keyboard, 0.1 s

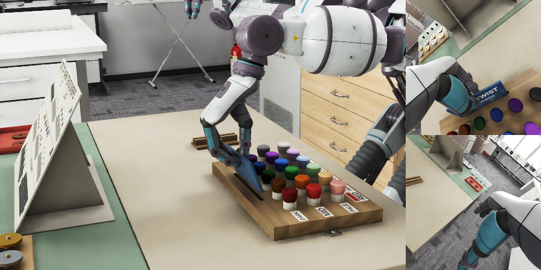R 19 210 2046, 0 100 0, -83 0 -55, 119, tips 21 -14 152, 30 130 154, 6 130 155. L 57 417 1176, 28 96 0, 91 -27 30, 1, tips 21 -45 153, 33 -66 155, 9 -67 154. Base. Camera 1366, -1 30 95, 100 4 0

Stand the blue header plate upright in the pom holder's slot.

L> a1 f2 s1 x1
